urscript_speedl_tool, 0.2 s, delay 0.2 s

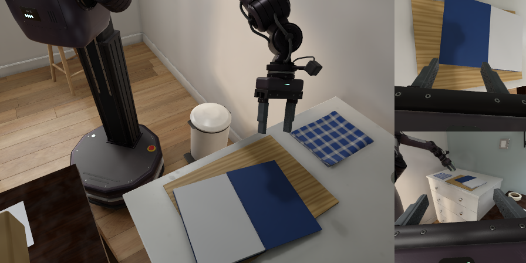R -640 271 623, 95 7 -29, -29 -4 -96, 110. L 200 469 455, -4 81 -59, -90 -28 -33, 71. Camera 599, 1 73 68, 100 -2 0

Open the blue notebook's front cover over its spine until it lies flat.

speedl(in_tool([0.000, 0.001, 0.004, 0.00, 0.00, 0.00]), a=5) # right
rq_move(0) # right
speedl(in_tool([0.001, 0.000, -0.004, 0.00, 0.01, 0.00]), a=5) # left
rq_move(48) # left
